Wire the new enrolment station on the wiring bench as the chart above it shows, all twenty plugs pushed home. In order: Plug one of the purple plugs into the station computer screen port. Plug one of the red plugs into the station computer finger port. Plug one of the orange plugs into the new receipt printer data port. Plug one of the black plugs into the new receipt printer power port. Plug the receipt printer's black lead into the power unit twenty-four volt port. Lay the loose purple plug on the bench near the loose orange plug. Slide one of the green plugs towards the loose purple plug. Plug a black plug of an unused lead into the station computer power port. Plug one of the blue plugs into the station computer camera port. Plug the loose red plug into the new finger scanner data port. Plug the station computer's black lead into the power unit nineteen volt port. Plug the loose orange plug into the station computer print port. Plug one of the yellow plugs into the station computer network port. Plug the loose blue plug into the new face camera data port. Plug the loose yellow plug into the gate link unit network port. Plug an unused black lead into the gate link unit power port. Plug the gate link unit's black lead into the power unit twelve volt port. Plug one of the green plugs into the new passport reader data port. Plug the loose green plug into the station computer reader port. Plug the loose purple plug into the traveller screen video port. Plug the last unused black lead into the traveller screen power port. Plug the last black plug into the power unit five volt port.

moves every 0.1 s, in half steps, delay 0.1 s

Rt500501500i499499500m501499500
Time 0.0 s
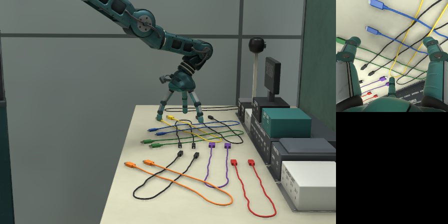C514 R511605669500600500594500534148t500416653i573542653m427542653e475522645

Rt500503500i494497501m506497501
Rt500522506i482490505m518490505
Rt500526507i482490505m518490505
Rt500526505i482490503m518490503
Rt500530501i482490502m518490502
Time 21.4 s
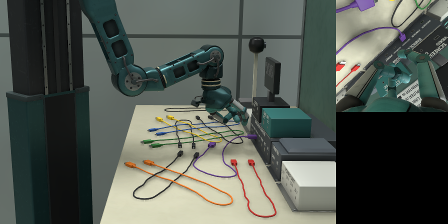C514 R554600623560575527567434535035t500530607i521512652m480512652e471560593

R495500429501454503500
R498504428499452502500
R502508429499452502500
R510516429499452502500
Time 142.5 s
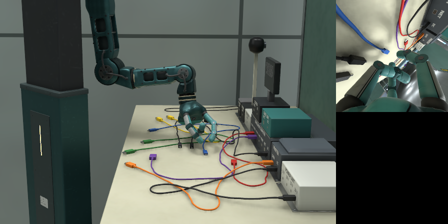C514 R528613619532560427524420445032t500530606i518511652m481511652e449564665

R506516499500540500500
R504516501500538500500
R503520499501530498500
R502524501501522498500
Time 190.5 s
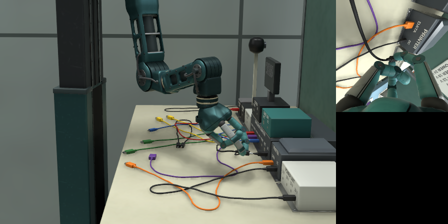C514 R550604560564574480570433474020t500529604i512507649m489506649e489561621

R539502408499466502500
R536504433499476502500
R533504452497482501500
R525502466498488499500
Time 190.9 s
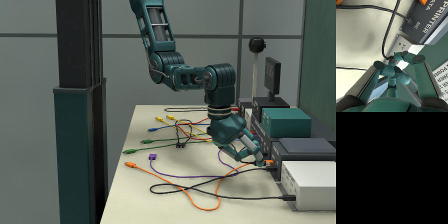C514 R557605541567574497574433492020t500529604i512507650m489506649e499551599

R519500476500492500500
R510500485
hold
hold
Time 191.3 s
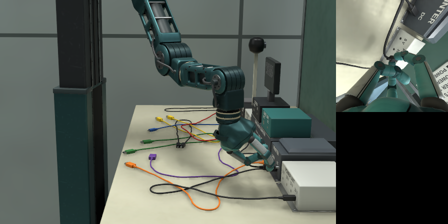C514 R561605536567574501574433497020t500528604i512507650m489506649e503545592

hold
R499500502
hold
hold
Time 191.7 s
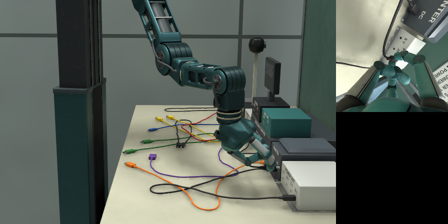C514 R561605536567574501574433497020t500529604i512507650m489506649e503545592

hold
R500502500
R500508500e500508500
R500516500e500516500
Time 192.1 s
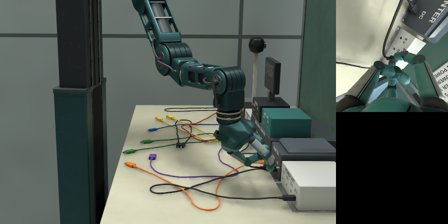C514 R561605536567574501574433497020t500528604i512507650m489506649e503545592

R500516500e500518500
hold
hold
hold
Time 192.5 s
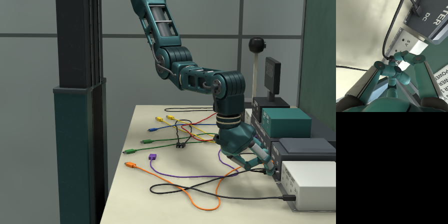C514 R561608536567574501574433497020t500529604i512507650m489506649e503548592

hold
hold
hold
R502512497499492502500
R505524496498486503500
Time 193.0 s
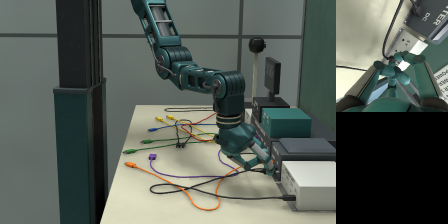C514 R561608536567574501574433498020t500528604i512507650m489506649e503547592

R507528497498484503500
R508528498498486503500
R511524498
R516520498
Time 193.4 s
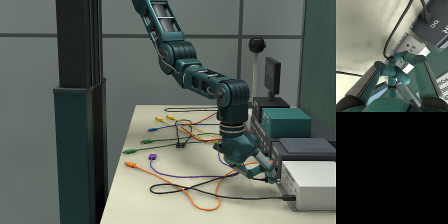C514 R562614535565576507575434506020t500529604i512507650m489506649e505543588

R516512498
R514506500
R513500499
R513500499
